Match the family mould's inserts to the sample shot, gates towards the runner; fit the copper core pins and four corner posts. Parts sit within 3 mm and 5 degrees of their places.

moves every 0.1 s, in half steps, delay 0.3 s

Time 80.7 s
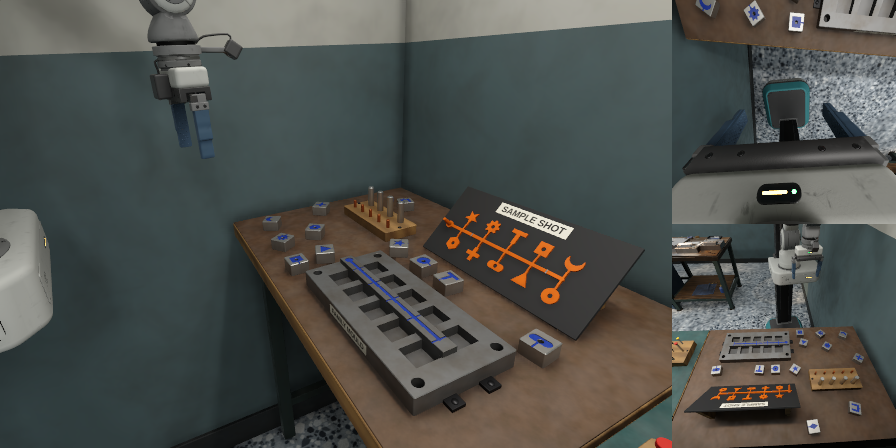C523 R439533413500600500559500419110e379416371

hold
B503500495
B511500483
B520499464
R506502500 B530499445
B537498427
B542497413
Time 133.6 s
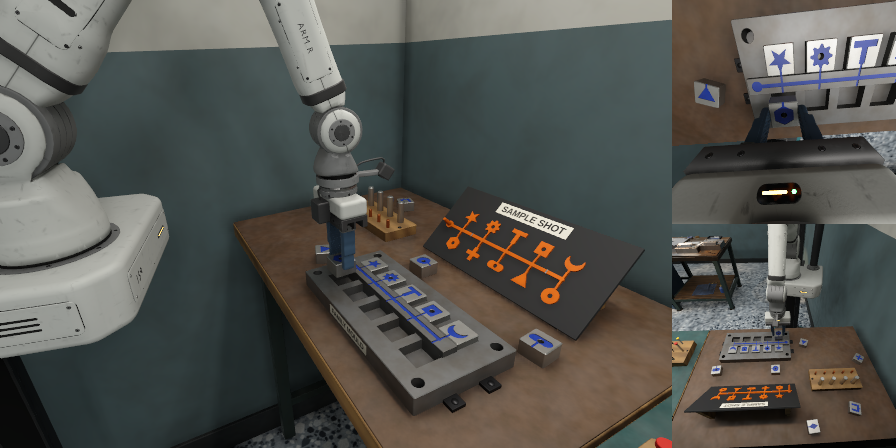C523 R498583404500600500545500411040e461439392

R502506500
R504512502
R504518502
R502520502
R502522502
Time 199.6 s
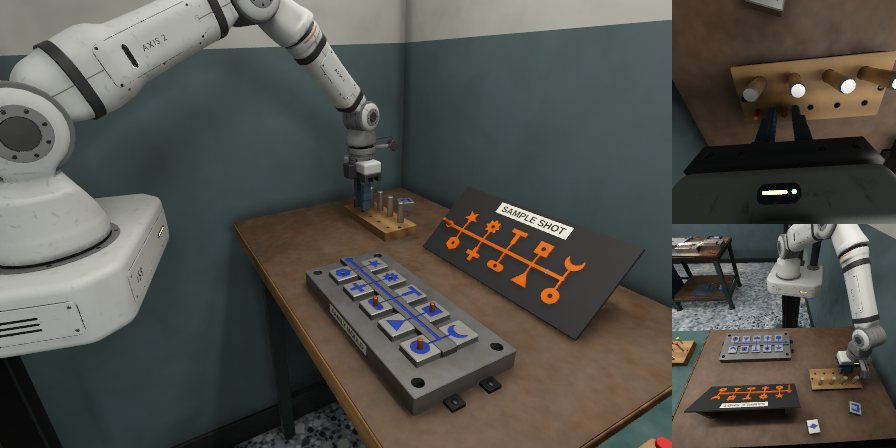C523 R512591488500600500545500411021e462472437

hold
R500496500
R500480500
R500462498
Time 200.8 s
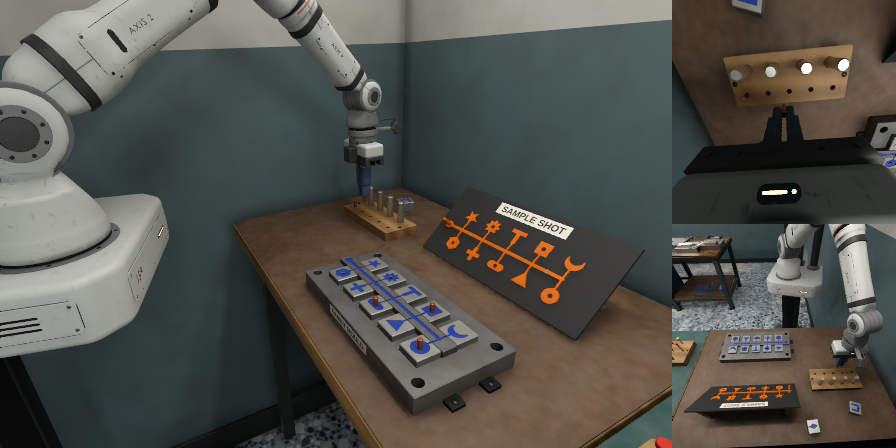C523 R514578474500600500545500411006e461458428

R509500373
R509500373
R509500373
R509500373
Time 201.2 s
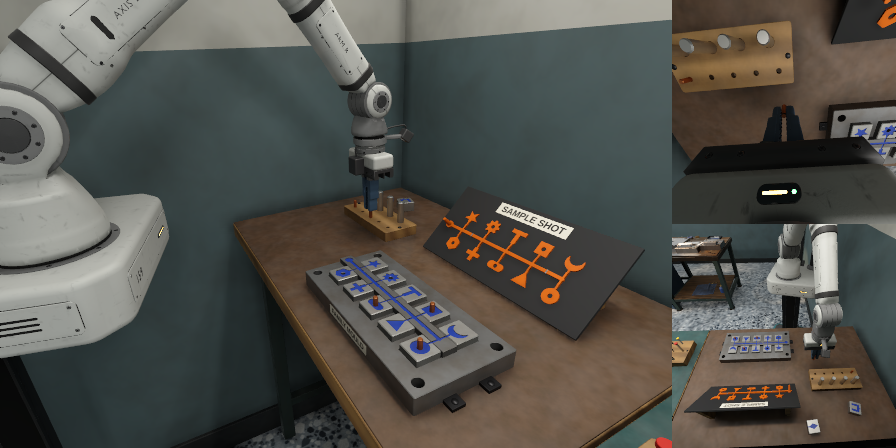C523 R516578448500600501545501411006e463450414

R509500373
R510500375
R508500383
R507500398
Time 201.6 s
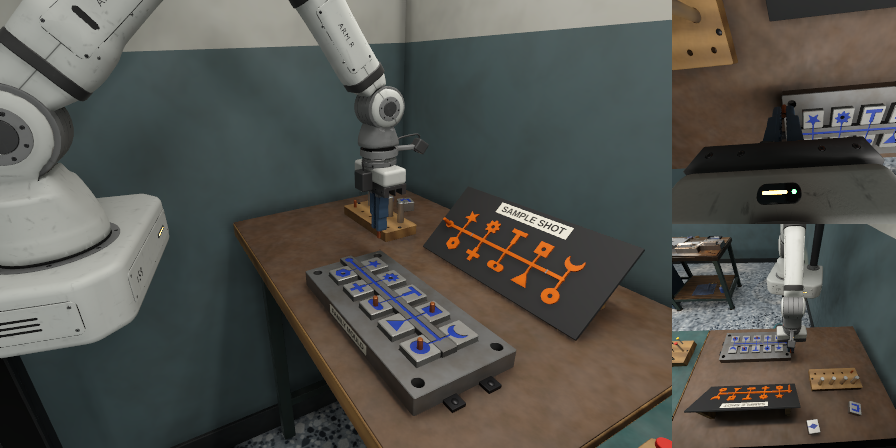C523 R518578425500600501545501411006e465446404

R504504432
R504508464
R501516486
R502520496
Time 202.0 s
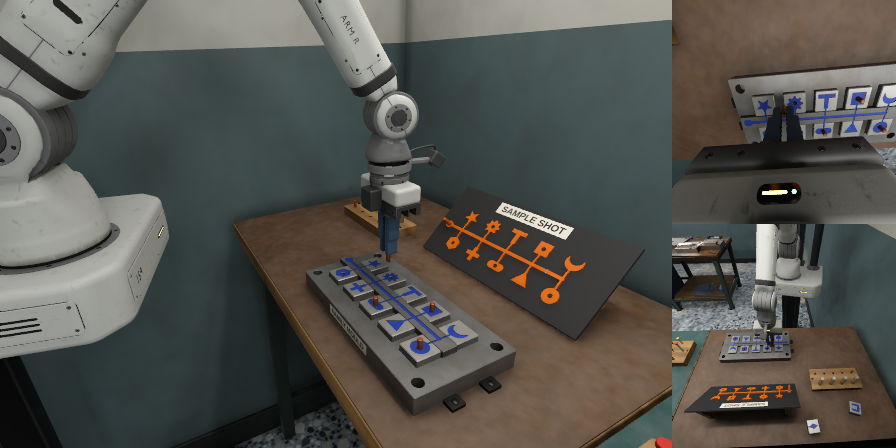C523 R519579400500600501545501411006e467444388

R500514500
hold
hold
hold
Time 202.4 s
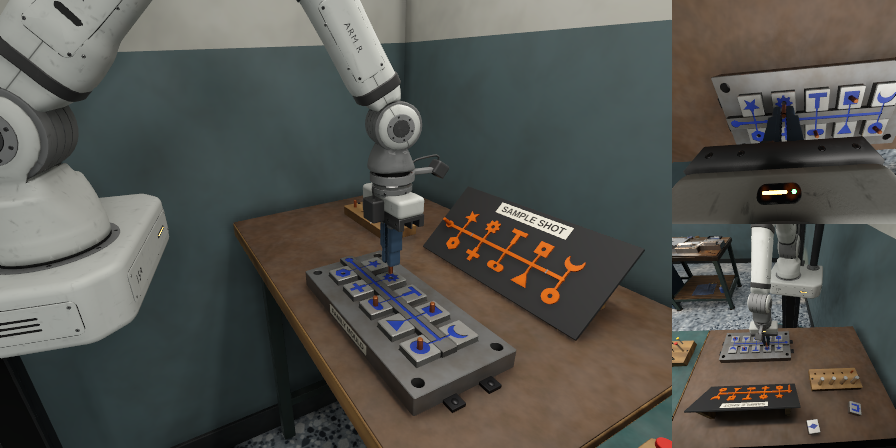C523 R520582398500600500545500411006e469446388

R500504500
R500508500
R500512500
R500514500
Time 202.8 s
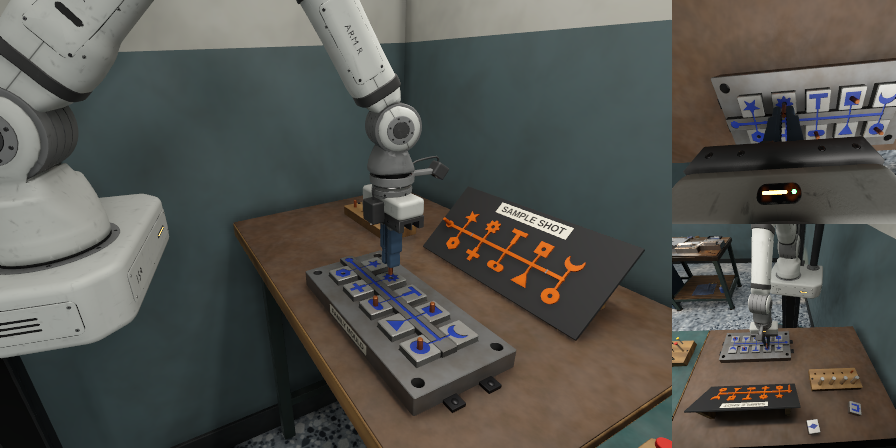C523 R519582399500600500545500411006e469446388

R500518500
R500520500
R500518500
R500512500
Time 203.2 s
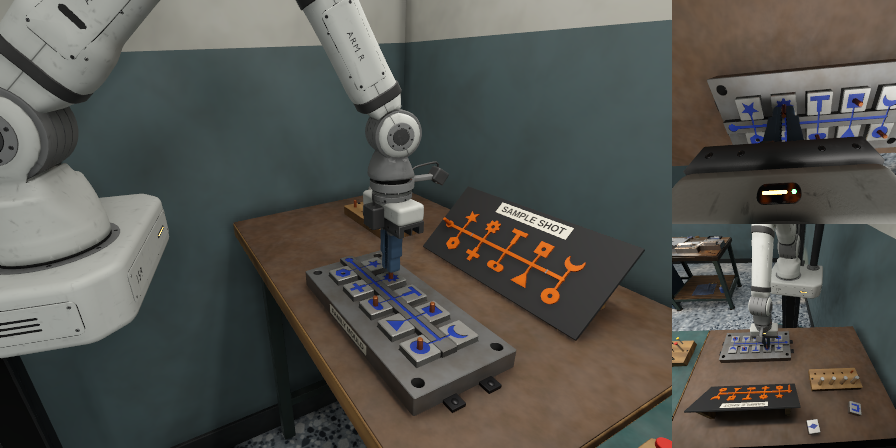C523 R520585399500600500545500411006e470447388

hold
hold
hold
hold
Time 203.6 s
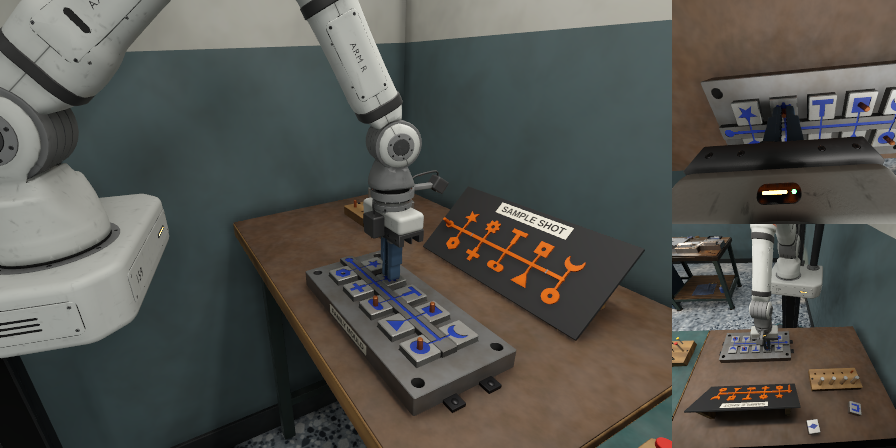C523 R520588399500600500545500411006e473449389

R500502500500500500515
hold
hold
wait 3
R498488500
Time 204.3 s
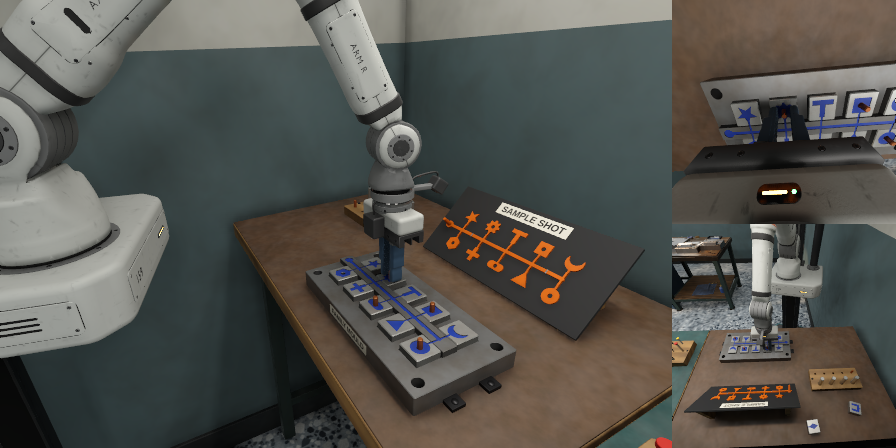C523 R520589399500600500545500411021e473450389

R498470500
R498456502
R500452506
R497464528
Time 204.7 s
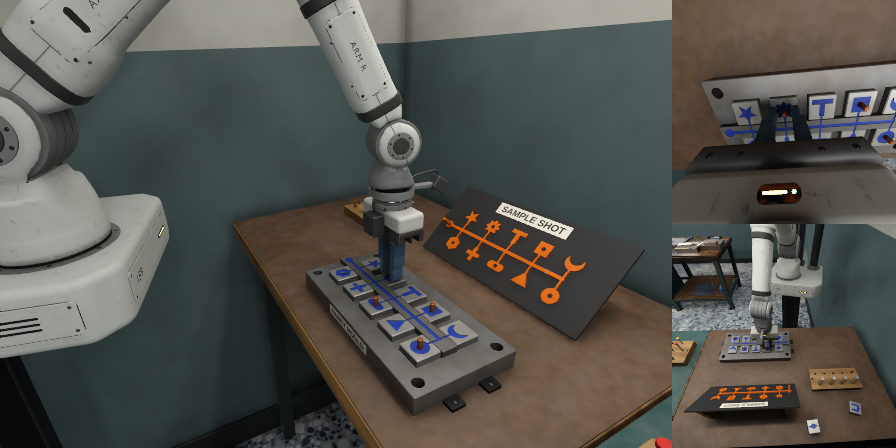C523 R519586399500600500545500411021e471448388

R493484558
R489496591
R488500613
R486500625
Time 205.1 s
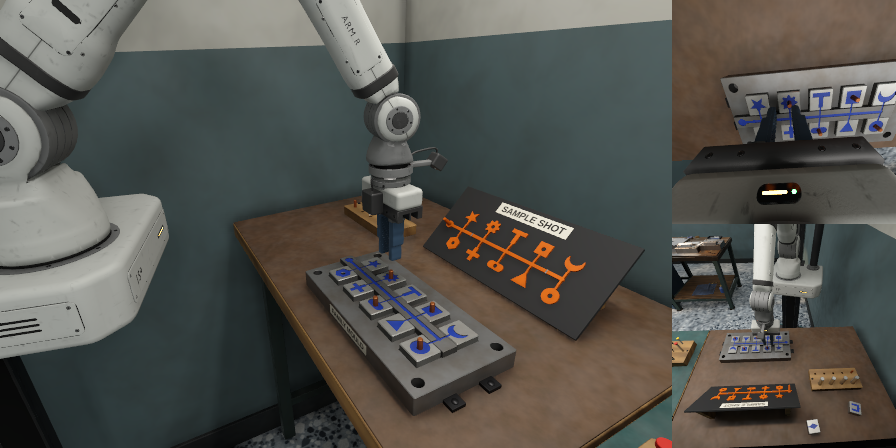C523 R519579405500600500545500411021e467444391

R485500629
R485500629
R485498629
R485500627
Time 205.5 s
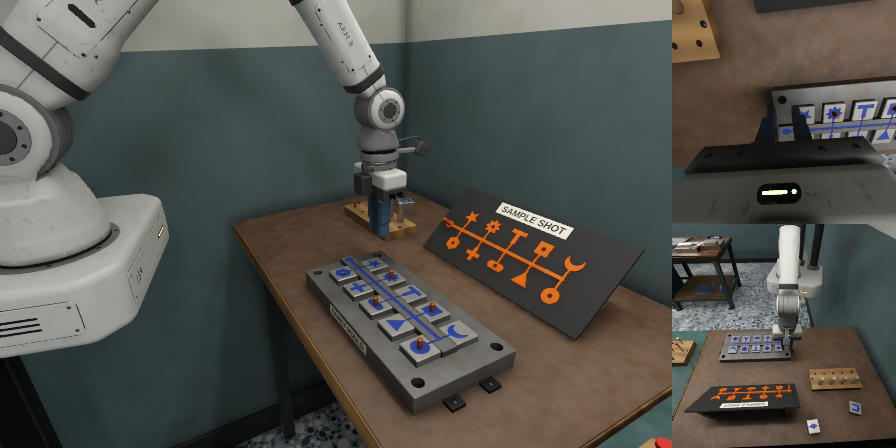C523 R516579430500600500545500411021e464446405

R485500627
R485500627
R485498629
R485498627
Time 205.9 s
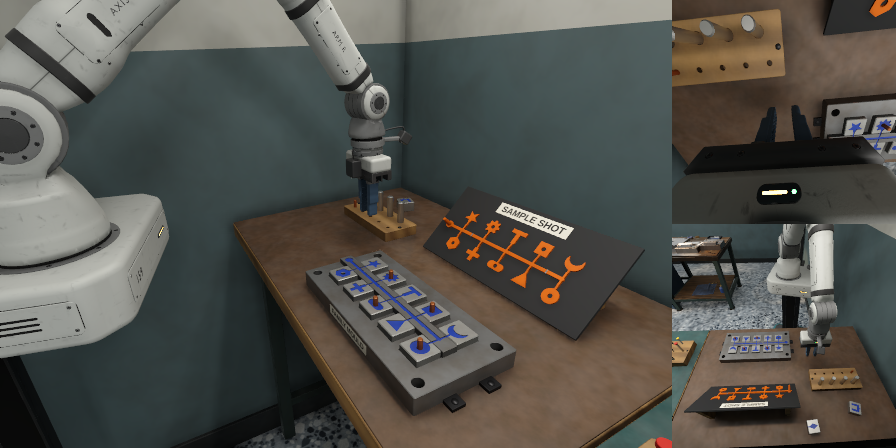C523 R513579457500600499545499411021e461452419

R485500627
R486506611
R489516589
R493524556
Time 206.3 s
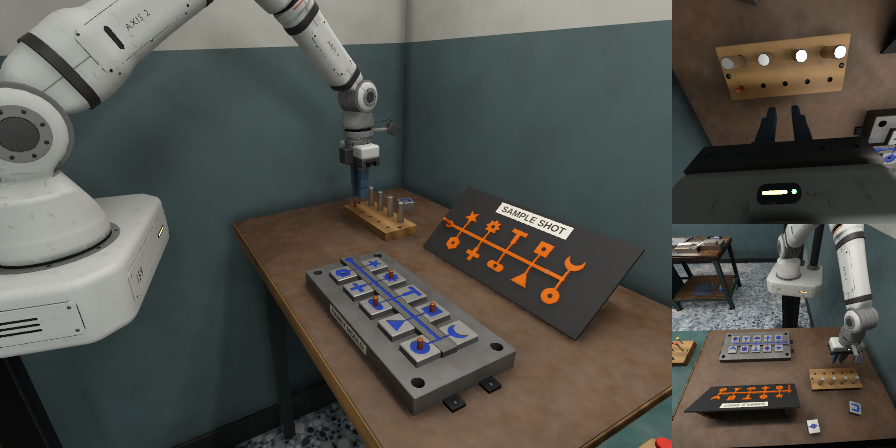C523 R510579484500600499545499411021e458461433

R497528526
R500522506
R500510500
hold
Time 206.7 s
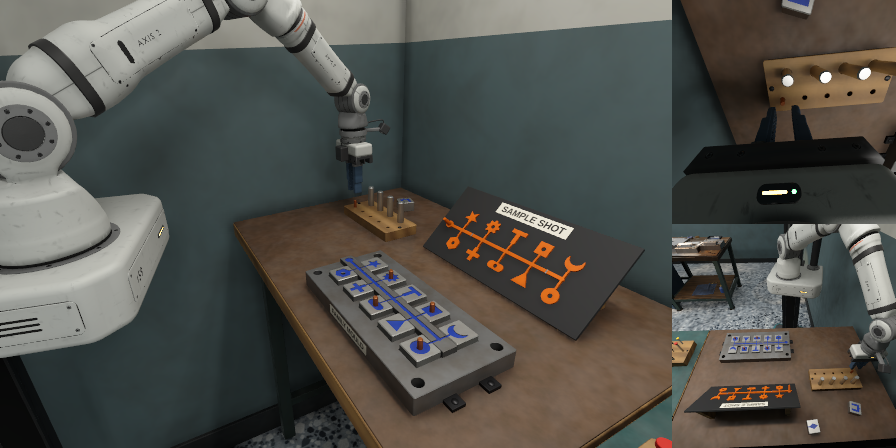C523 R508583497500600499545499411021e458470440

hold
hold
R500510498
R500520498
R500528500
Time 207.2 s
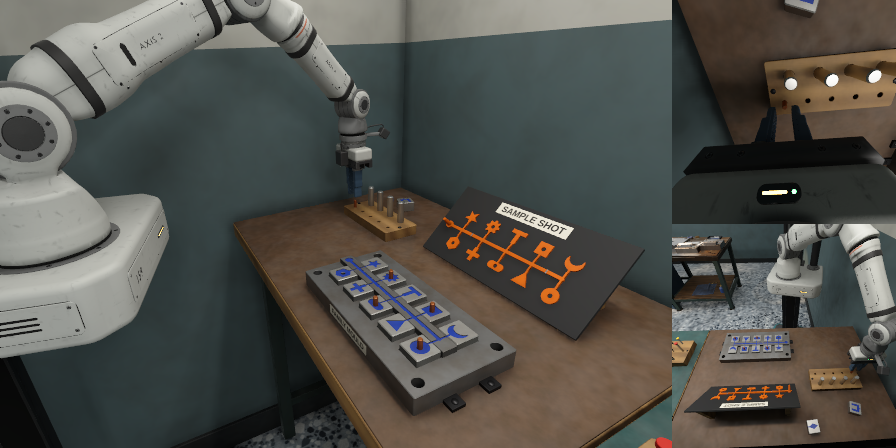C523 R508585497500600500545500411021e458471441

R502524502
R500516500
R500510498500500500479
hold
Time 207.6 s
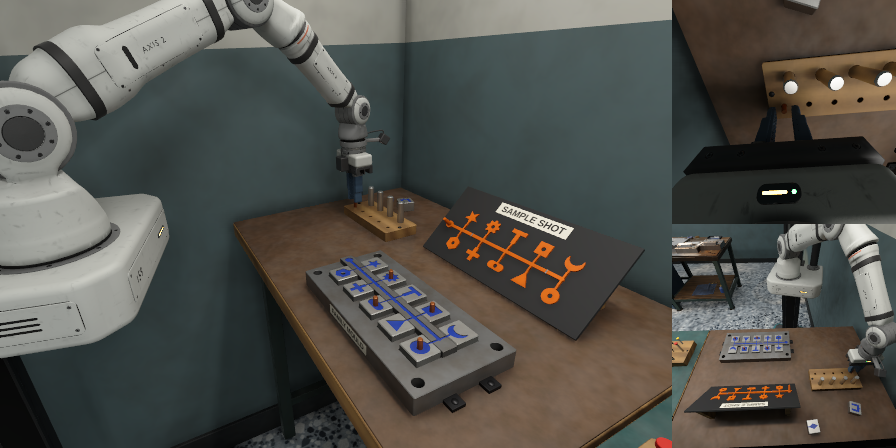C523 R508589497500600500545500411021e459474442

hold
hold
hold
hold
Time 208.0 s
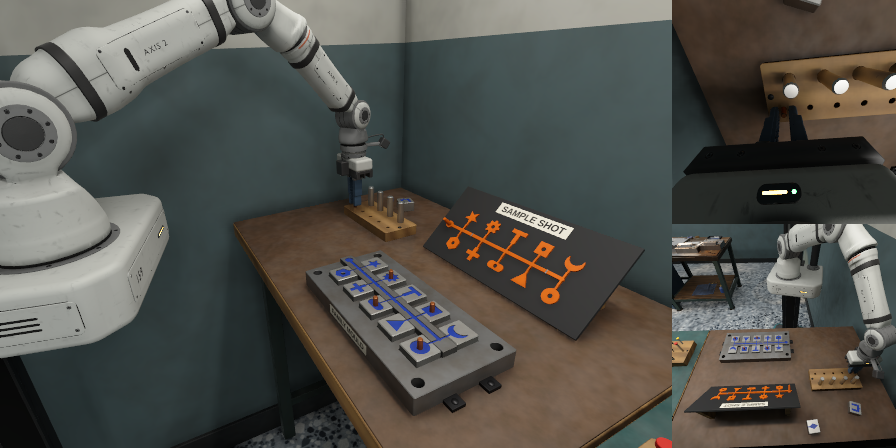C523 R508591497500600500545500411008e459475442

R498496500
R498482500
R500462500
R500444496
R499438488
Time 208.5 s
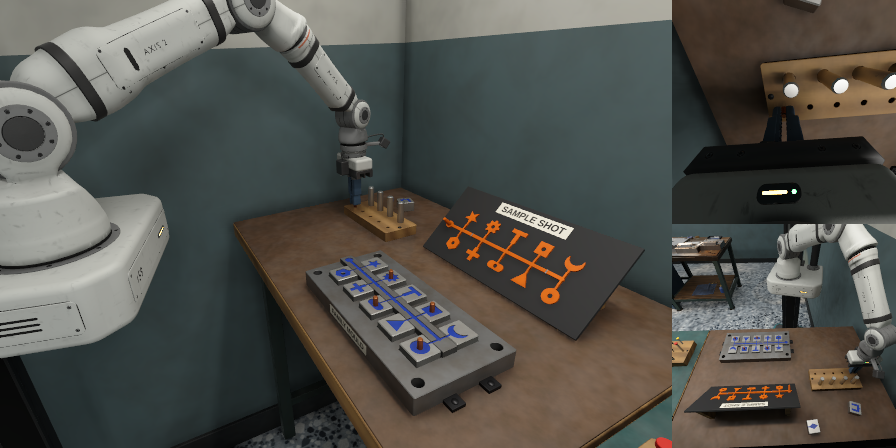C523 R508590497500600500545500411006e459473442

R496456464
R493482434
R491496404
R488498386
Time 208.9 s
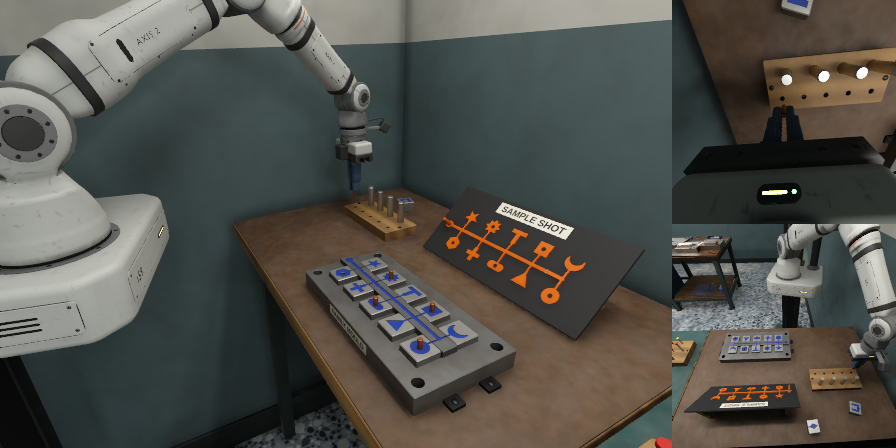C523 R508579494500600500545500411006e457465438

R488500376
R486500375
R488500376
R488500376
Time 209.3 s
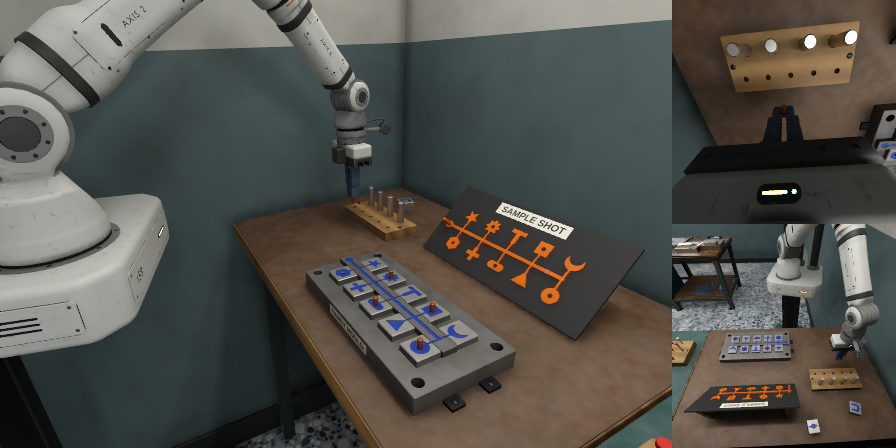C523 R505578471500600501545500411006e457453427

R488500376
R488500376
R488500376
R486500377
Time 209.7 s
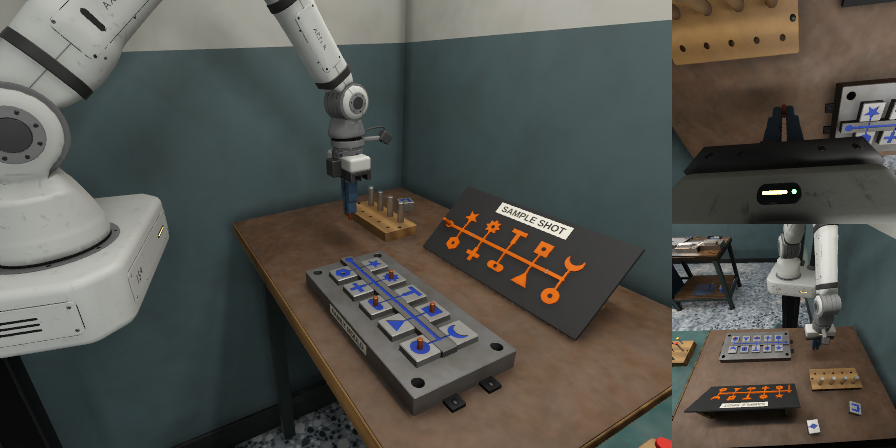C523 R503578445500600501545501411006e457444414

R488500376
R488502382
R491504406
R492508432
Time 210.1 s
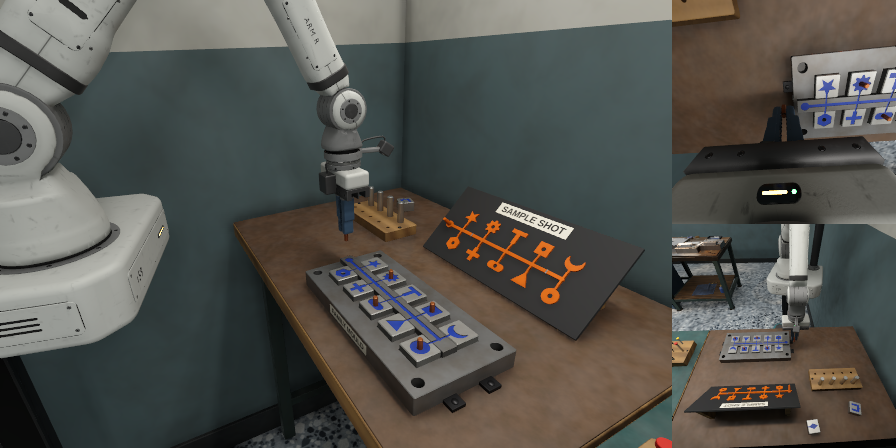C523 R500578419500600501545501411006e458439400

R496516464
R499520486
R502514498
hold
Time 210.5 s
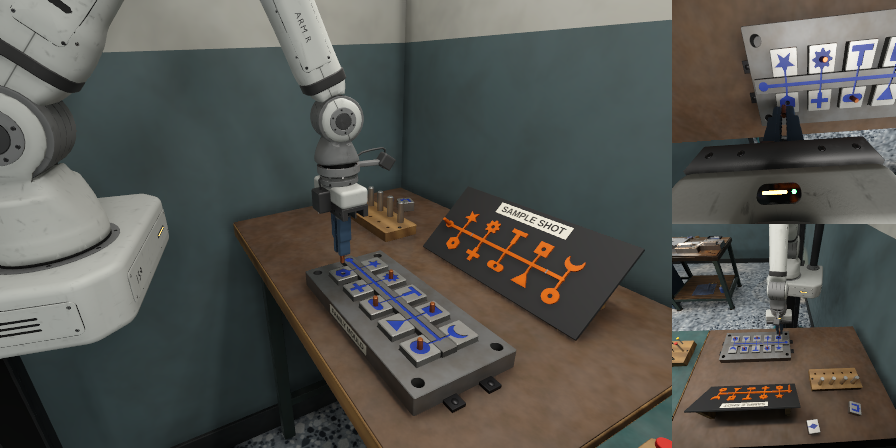C523 R498580404500600500545500411006e459438392

hold
R500500502
hold
hold
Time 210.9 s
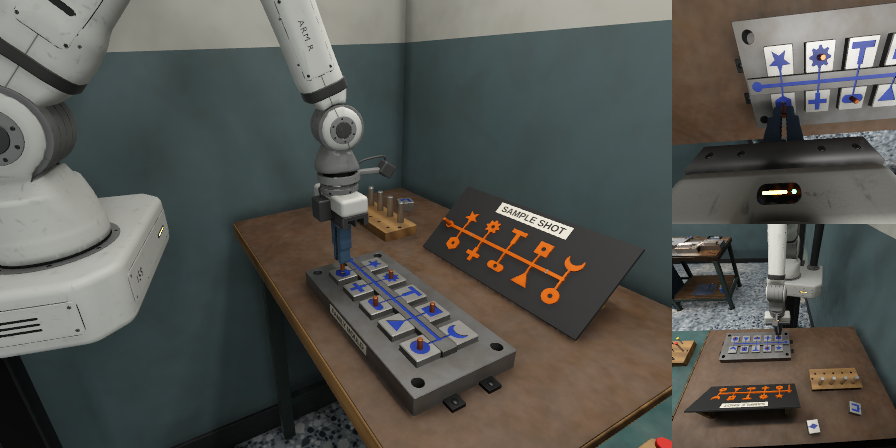C523 R498582403500600500545500411006e461439392

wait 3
R500504502
R500508502
R500512500
R500514500
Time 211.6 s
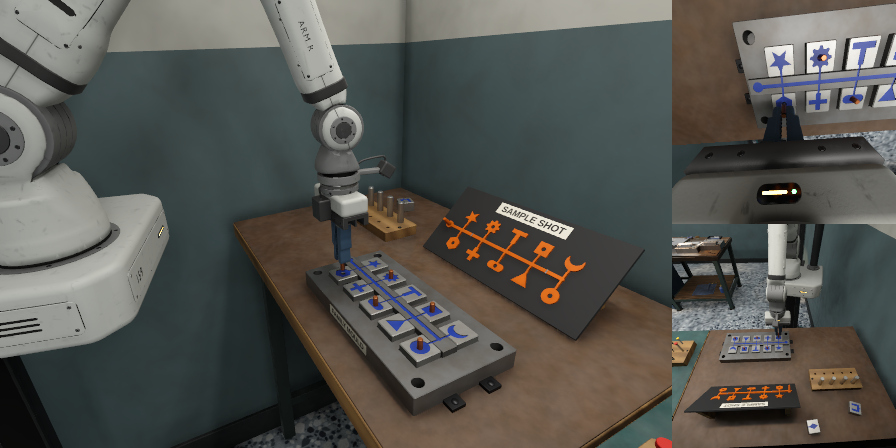C523 R498582404500600500545500411006e461439392

R500518500
R500520500
R498518500
R498512500
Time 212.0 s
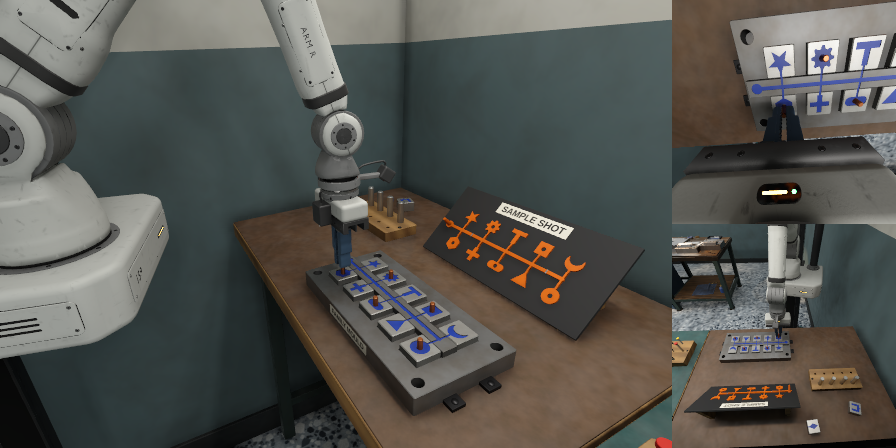C523 R499585404500600500545500411006e463441393

R500506500
hold
hold
R498502500500500500515
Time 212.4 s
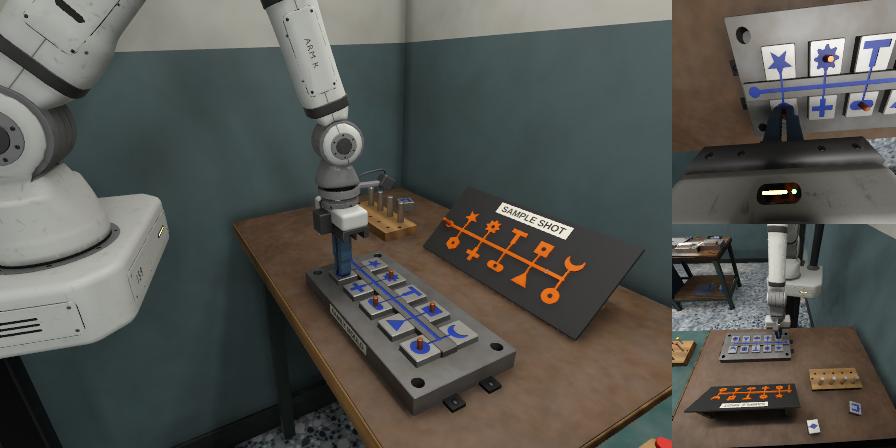C523 R499588404500600500545500411006e465443393

hold
hold
hold
hold
hold
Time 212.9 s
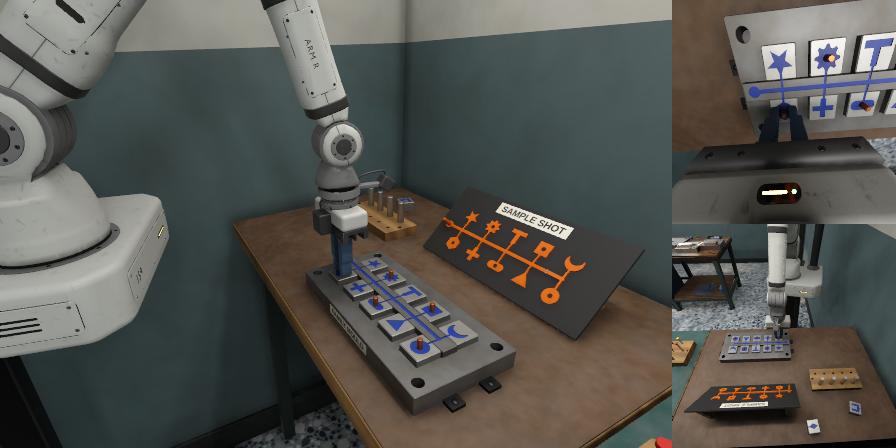C523 R498588404500600500545500411019e465443394

R502490502
R502474504
R509454518500500500508
R520434539
R535434564
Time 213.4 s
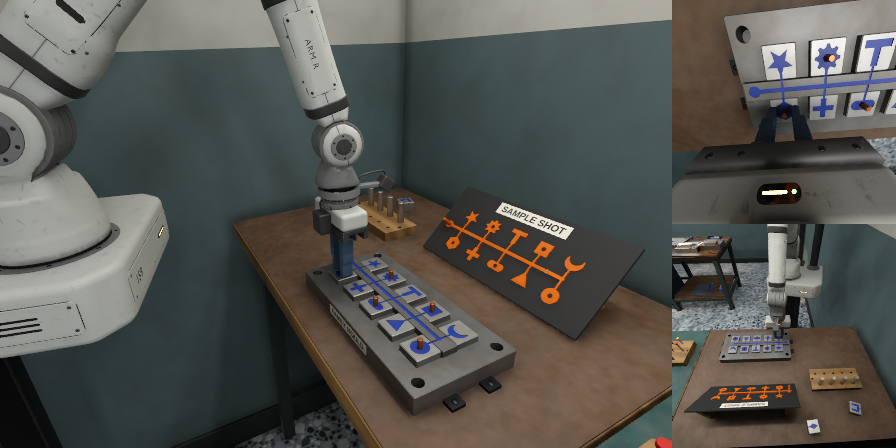C523 R499587404500600500545500411021e464442393

R548452586
R555476599
R557492603
R555498603
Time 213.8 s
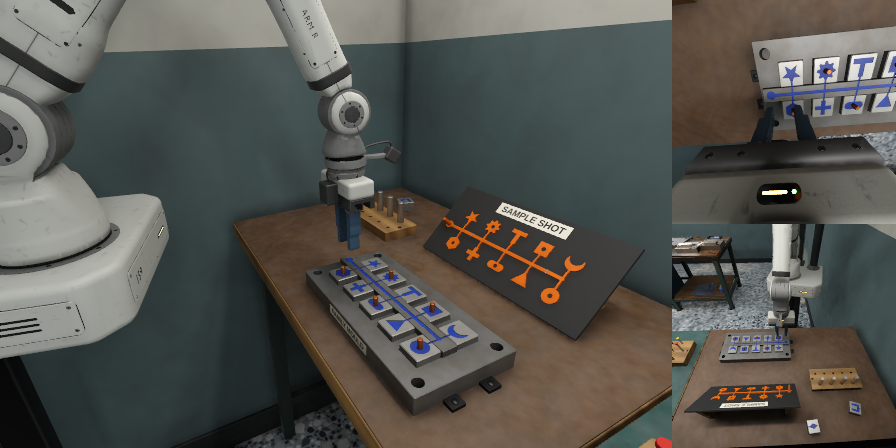C523 R504575414500600500545500411029e458438397

R555500603
R555500603
R557500601
R555498599
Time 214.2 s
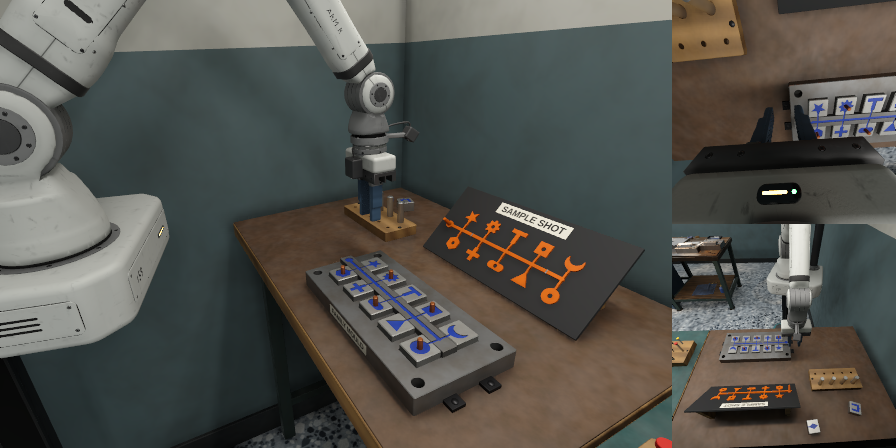C523 R516573435500600500545500411029e462446408

R553500597
R546502584
R535508562
R522512537
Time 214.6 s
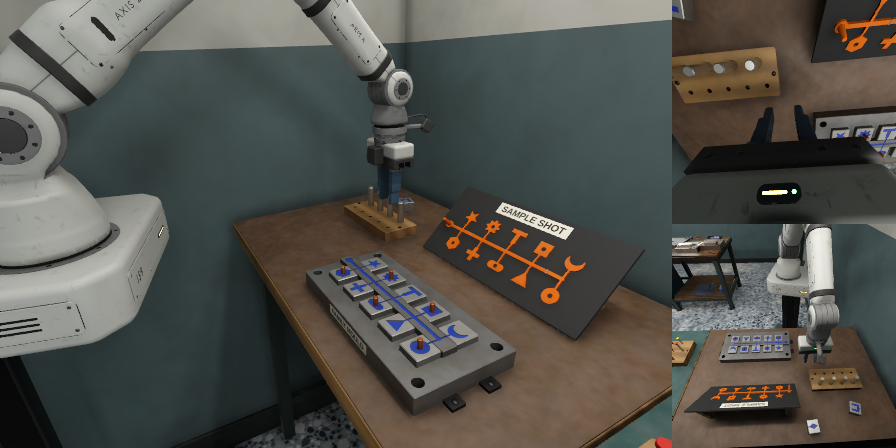C523 R528573457499600499545500411029e467458419

R509518518
R502516504
hold
hold
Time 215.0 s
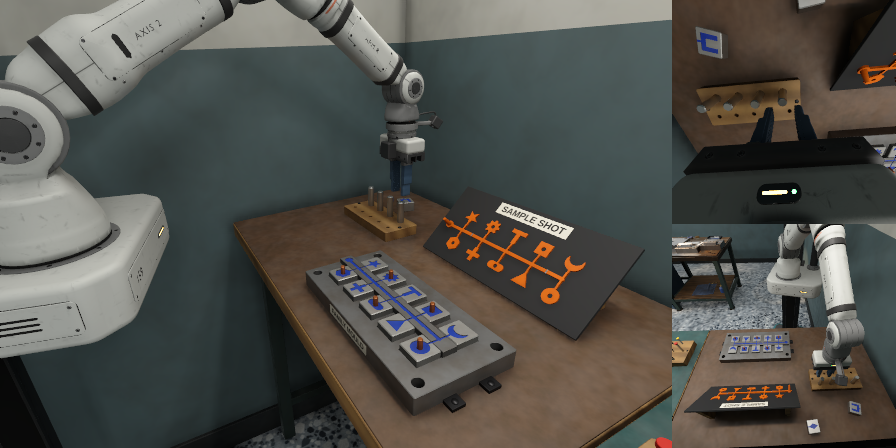C523 R534575469500600500545500411029e470467424

hold
R500500500
R500506500
R500516500
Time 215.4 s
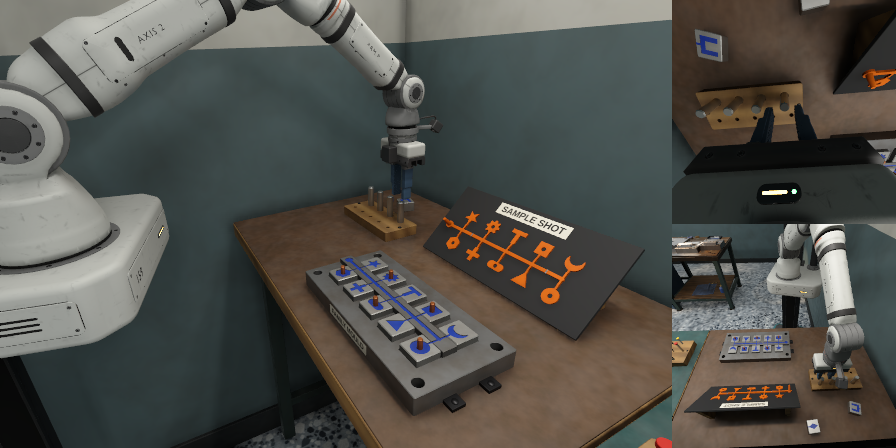C523 R534577469500600500545500411029e470467424

R500524500
R500530500
R500530500
R500526500
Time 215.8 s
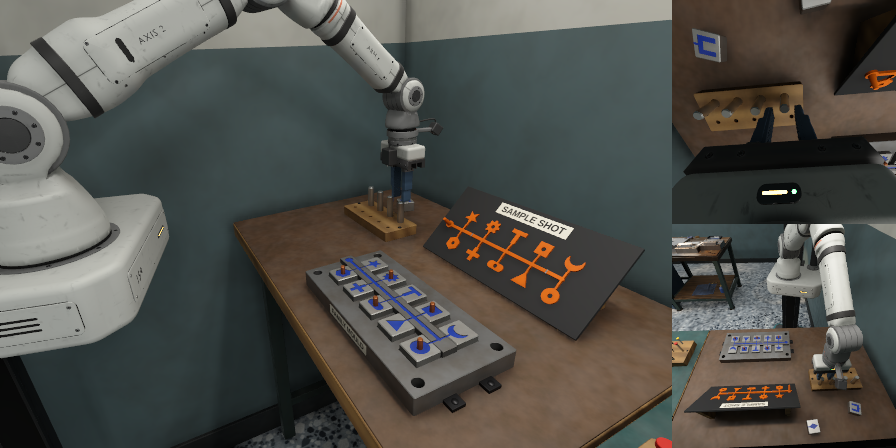C523 R534580469500600500545500411029e471469424

R500518500
R500508500
R500502500500500498471
hold
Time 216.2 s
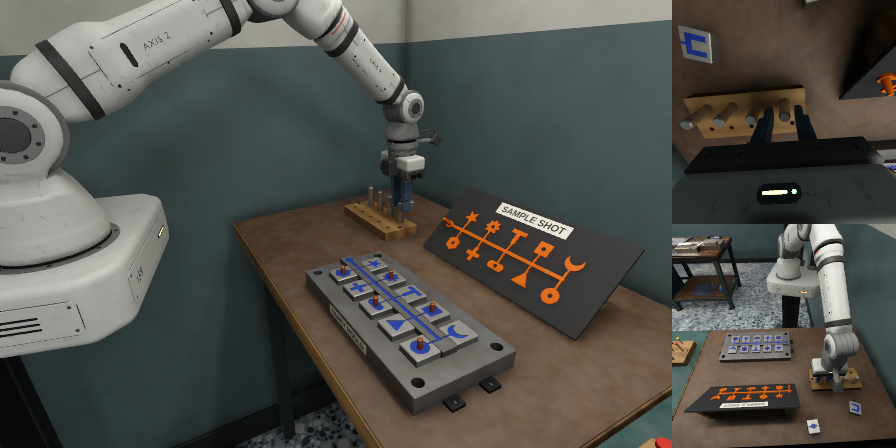C523 R534585469500600500545500411029e472471425

hold
hold
hold
hold
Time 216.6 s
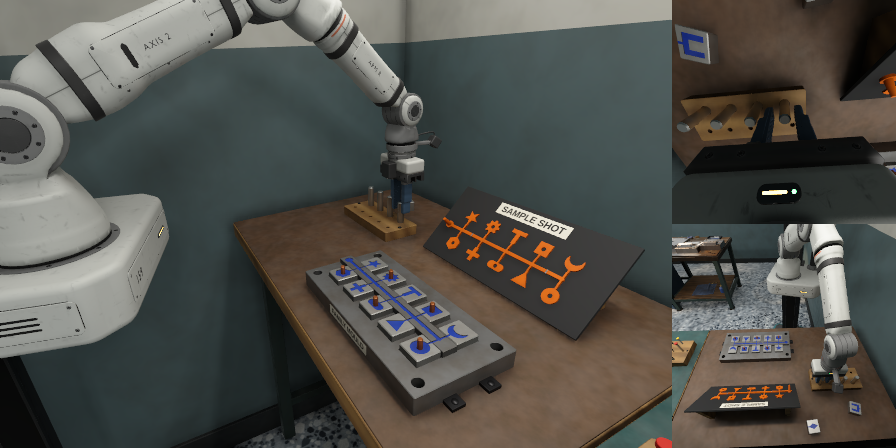C523 R534586469501600500545500411020e472472425

R498488500
R498470500
R498446500
R498426498
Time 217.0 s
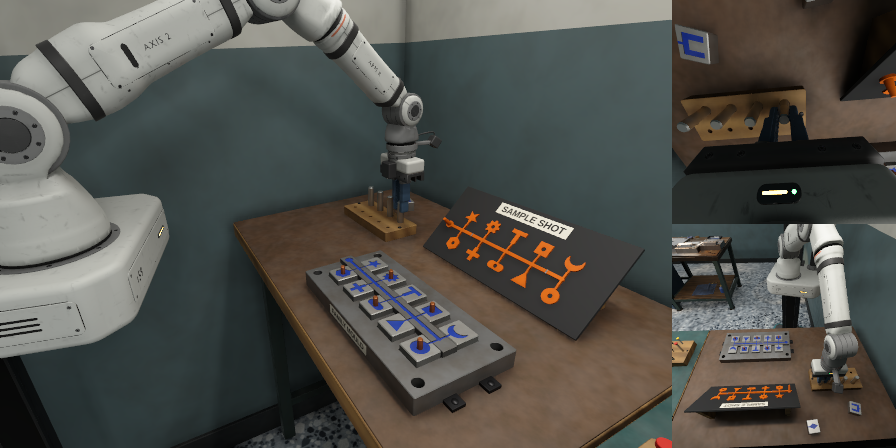C523 R534585469500600500545500411015e472471425

R497428484
R496452458
R492478426
R491492398
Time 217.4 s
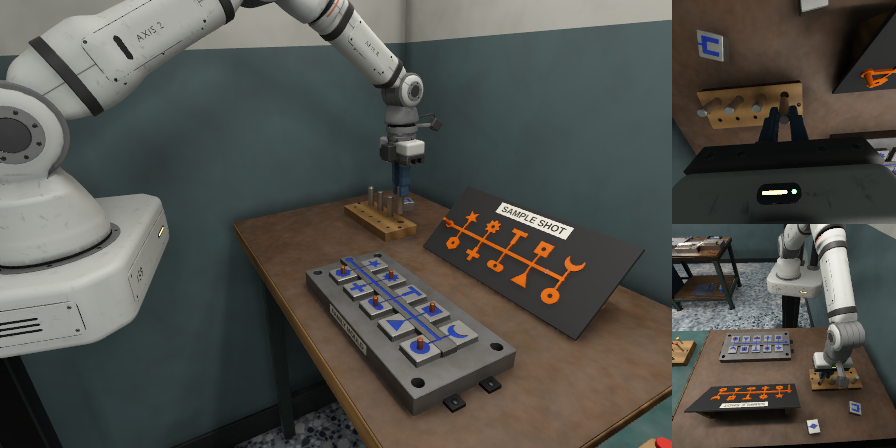C523 R534572468501600500545500411015e469463423

R488498380
R485500373
R485500373
R485498373
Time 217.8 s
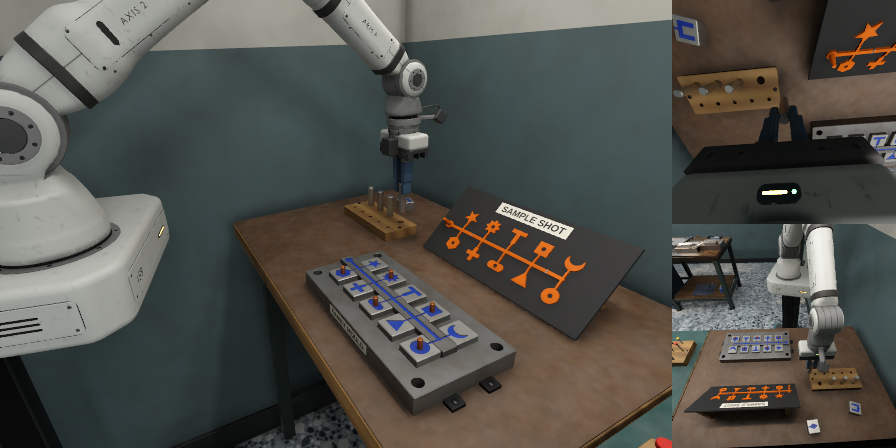C523 R532569448501600500545500411015e467453412

R485498373
R485498373
R485500373
R485500373
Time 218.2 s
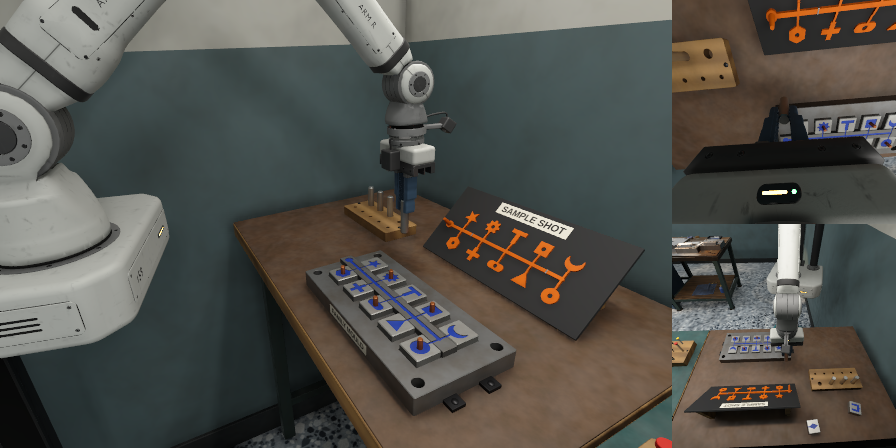C523 R529569421501600500545500411015e466445398

R485500373
R487498372
R485498373
R486500375
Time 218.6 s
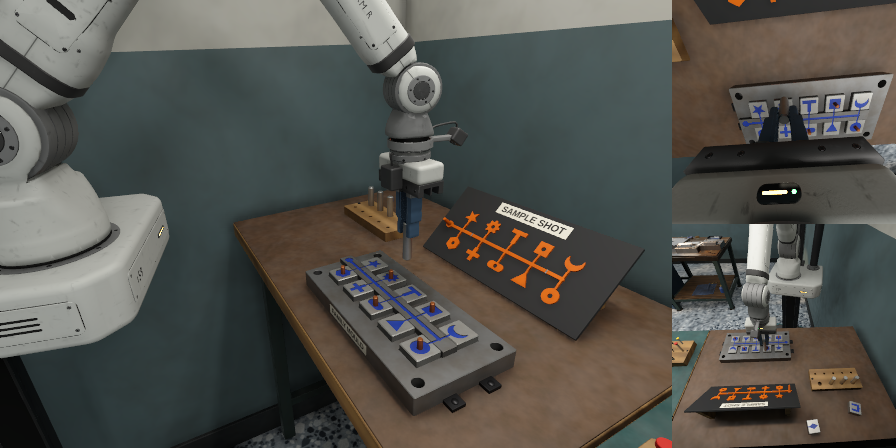C523 R526569394501600501545500411015e465441384

R486500375
R487498372
R488500376
R488502386
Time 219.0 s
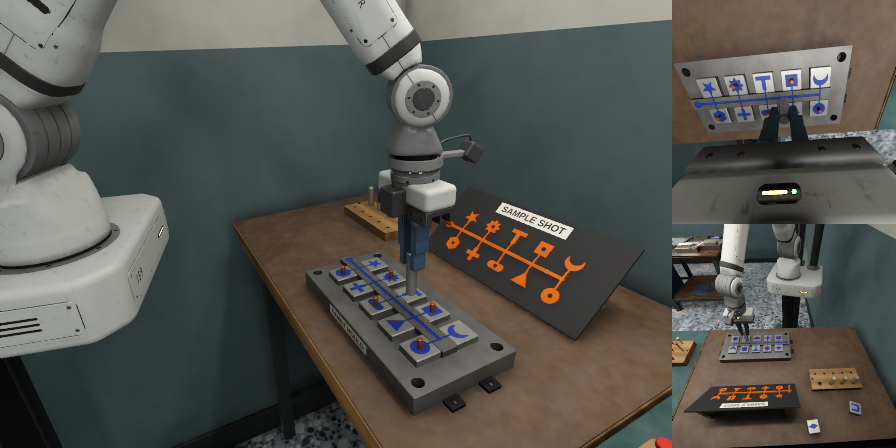C523 R524569371501600501545500411015e464439374

R489514412
R493530446
R499540476
R502536492
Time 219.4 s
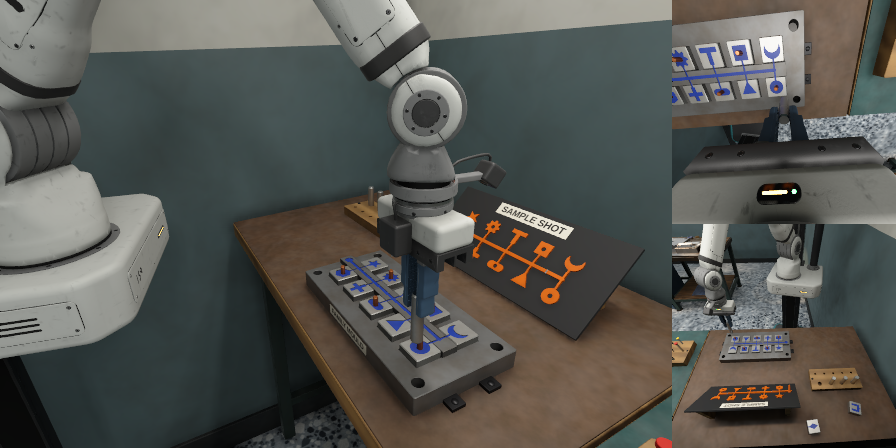C523 R521571344500600501545500411015e463440358

R500524500
hold
hold
R500498500
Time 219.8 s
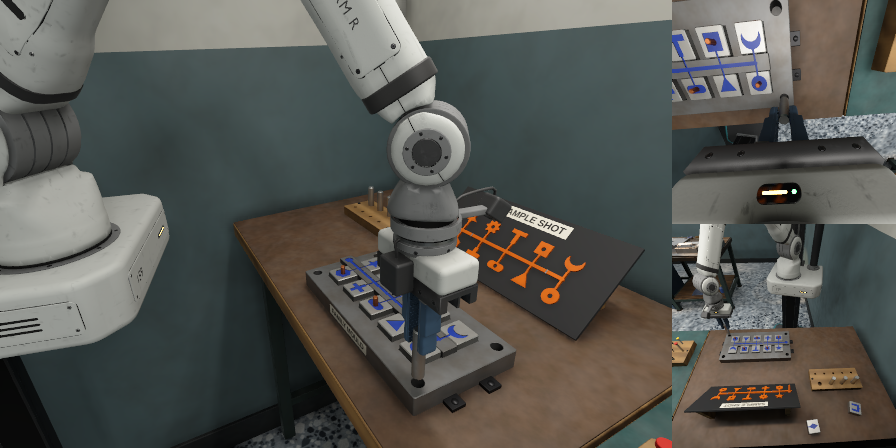C523 R521578341500600500545500411015e467444355

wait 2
R500502500
R500506502
R502514502
R500518500
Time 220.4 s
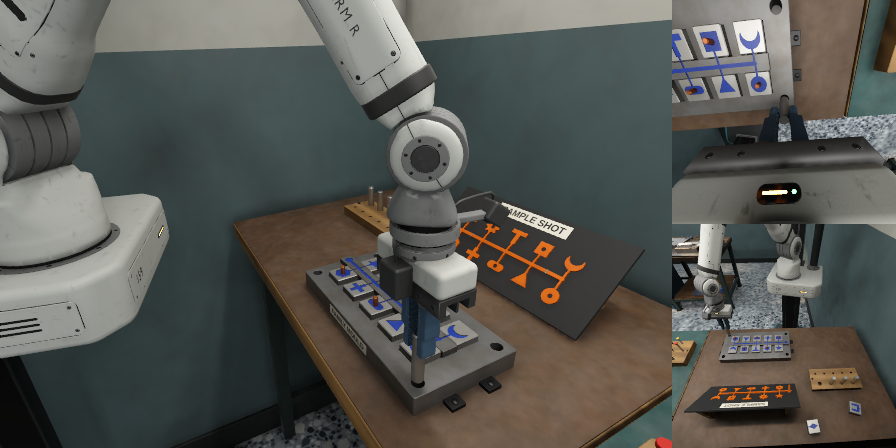C523 R521578341500600500545500411015e467444355

R500522500
R500526502
R500522502
R500516502
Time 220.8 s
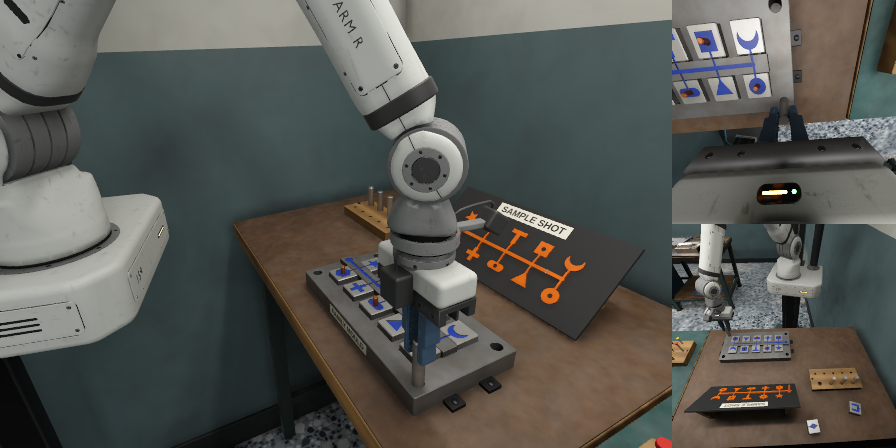C523 R521582341501600500545500411015e469446355

R500508502
hold
hold
R500500500500500500500
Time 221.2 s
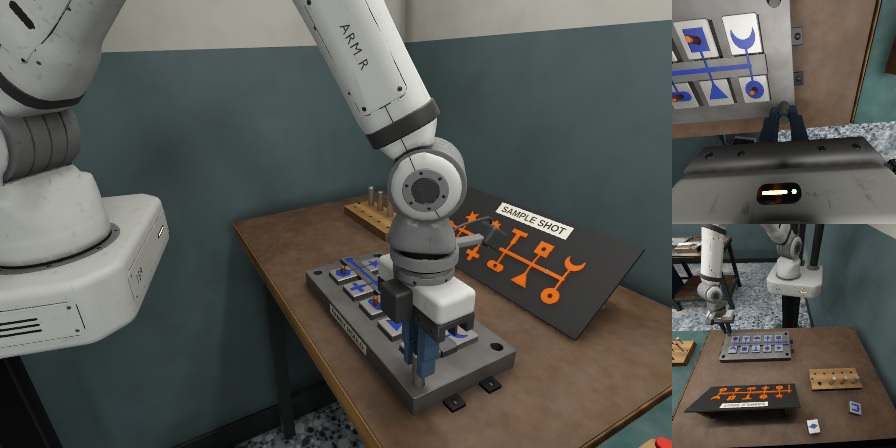C523 R521585341500600500545500411015e471449354

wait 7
R500500500500500500514
hold
hold
hold
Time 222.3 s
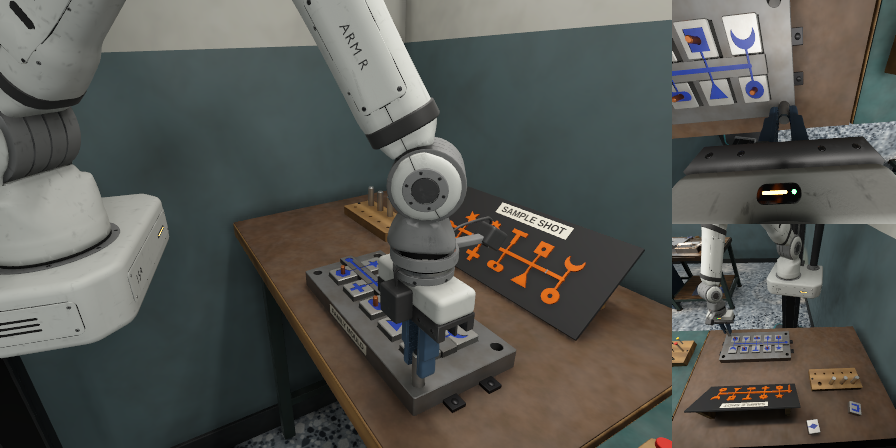C523 R521585341500600500545500411015e471449354

R500496500
R500482500
R498464502
R498446502
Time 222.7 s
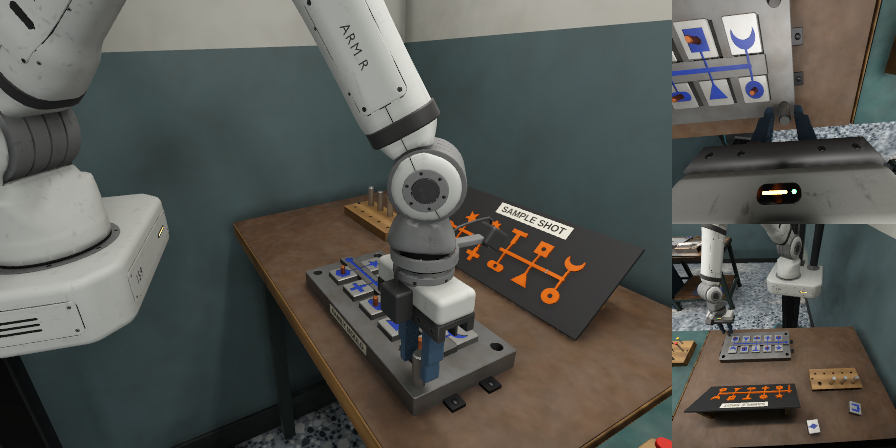C523 R521585341500600500545500411029e471449354

R498440506
R501458522
R502482546
R506496578
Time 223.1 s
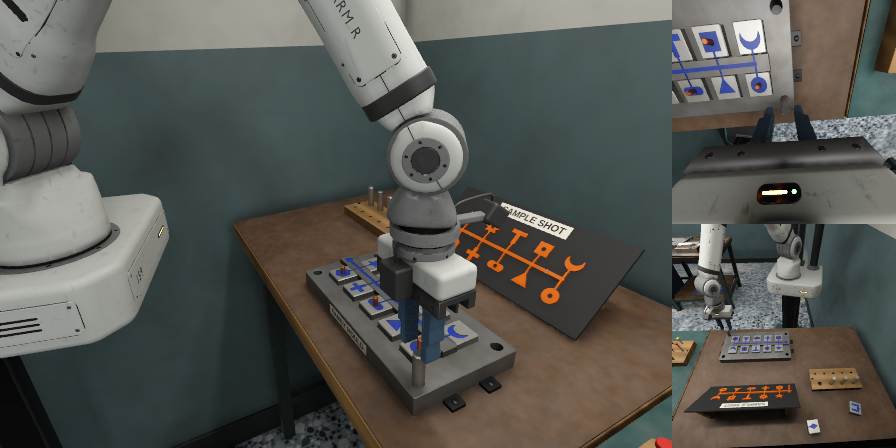C523 R521575342501600500545499411029e465442356

R507498604
R506500618
R506500622502500500500
R508500622
